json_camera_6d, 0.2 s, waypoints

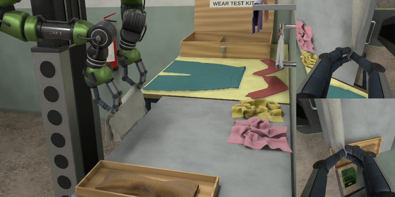R -113 31 1153, 37 91 21, 87 -26 -42, 0, tips 0 -8 145, 12 6 147, -12 5 146. L -30 -53 1379, 37 91 21, -87 26 41, 0, tips 0 17 143, 12 3 144, -12 5 143. Base. Camera 1405, -5 -94 -34
{"right": {"position": [-0.113, 0.031, 1.153], "rotation": [0.323, -0.333, 0.886, 0.872, -0.260, -0.415], "gripper": 0.000, "thumb": [0.000, -0.008, 0.145], "index": [0.012, 0.006, 0.147], "middle": [-0.012, 0.005, 0.146]}, "left": {"position": [-0.030, -0.053, 1.379], "rotation": [-0.323, 0.333, -0.886, -0.872, 0.258, 0.415], "gripper": 0.000, "thumb": [0.000, 0.017, 0.143], "index": [0.012, 0.003, 0.144], "middle": [-0.012, 0.005, 0.143]}, "base": [0.000, 0.000, 0.000]}

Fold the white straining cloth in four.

{"right": {"position": [-0.114, 0.032, 1.153], "rotation": [0.323, -0.332, 0.886, 0.874, -0.254, -0.414], "gripper": 0.000, "thumb": [0.000, 0.015, 0.133], "index": [0.012, -0.013, 0.137], "middle": [-0.012, -0.011, 0.138]}, "left": {"position": [-0.030, -0.053, 1.380], "rotation": [-0.324, 0.333, -0.886, -0.873, 0.255, 0.415], "gripper": 0.000, "thumb": [0.000, 0.002, 0.137], "index": [0.012, 0.015, 0.138], "middle": [-0.012, 0.015, 0.138]}, "base": [0.000, 0.000, 0.000]}
